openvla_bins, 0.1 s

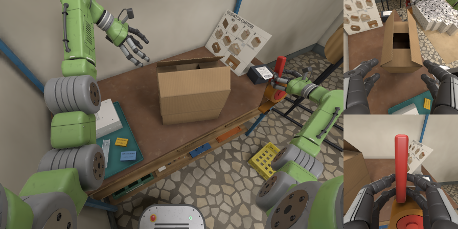R 509 -184 765, -29 -55 78, 94 -33 11, 16, tips 18 -15 146, 18 17 146, -18 16 146, -18 -16 146. L -115 -250 636, 64 36 68, 11 83 -55, 98, tips 18 57 146, 18 -57 147, -18 -56 147, -18 56 147. Base. Head 0 55. Camera 787, 0 -57 -82

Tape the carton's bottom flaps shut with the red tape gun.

127 122 127 130 116 145 1 128 128 128 128 128 128 128 128 128 128 128 128 128 129 129 127 129 126 201 128 129 128 128 127 128 128 127 128 128 129 128 128 128 128 128 128
